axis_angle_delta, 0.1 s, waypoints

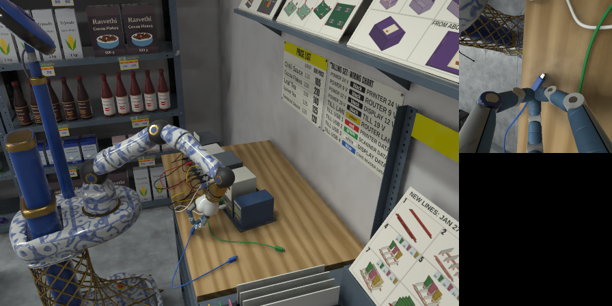R 366 -334 902, -37 30 -88, 69 -54 -47, 0, tips 0 -10 143, 7 3 144, -7 3 144. Base. Camera 6 -1402 1790, 38 80 -46, 90 -44 -2

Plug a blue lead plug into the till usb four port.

position: 0.0 0.0 -0.4; rotation: 0.06 -0.02 1.00 0.4; gripper: 0.2; thumb: 0.0 -0.2 0.3; index: -0.1 0.1 0.2; middle: 0.1 0.1 0.2
base: 0.0 0.0 0.0
